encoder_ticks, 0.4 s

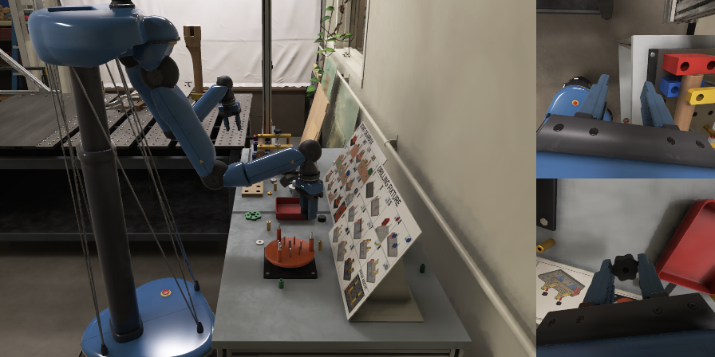R joints 29 19 94 0 -112 -33, 483 -439 66, 1 -1 -100, -7 100 -1, 35. L joints 17 18 107 0 -113 -144, 533 354 132, 18 6 -98, 79 -60 11, 46. Torso joints 690. Base. Camera -221 -1578 798, 40 82 -41, 90 -44 0
2378,2259,3118,2048,775,1670,35,2239,2255,3260,2043,757,410,46,690,0,0,2048

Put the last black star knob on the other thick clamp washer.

2267,2225,3247,2048,755,1475,0,2239,2255,3260,2043,758,410,46,690,0,0,2048
